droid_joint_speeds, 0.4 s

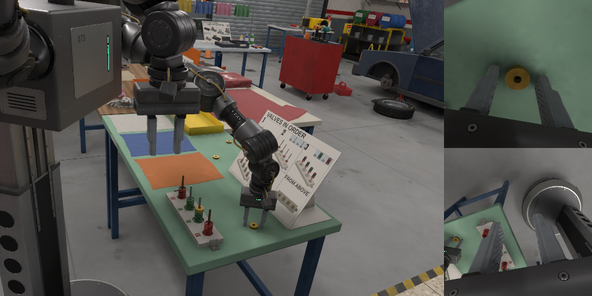R joints 140 41 -126 128 -68 28 -129, 419 -291 412, 0 0 -100, -87 -50 0, 36. L joints 73 -11 -130 27 -56 22 55, 619 82 14, 0 0 -100, -100 -7 0, 44. Torso joints 845. Base. Camera 593 -883 697, -10 91 -41, 98 16 11

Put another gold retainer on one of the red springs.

[0.00, 0.00, 0.00, 0.00, 0.00, 0.00, 0.00, 0.67, 0.00, -0.01, -0.01, -0.01, 0.00, 0.01, 0.00, 0.97, 0.000, 0.000, 0.000, 0.000]
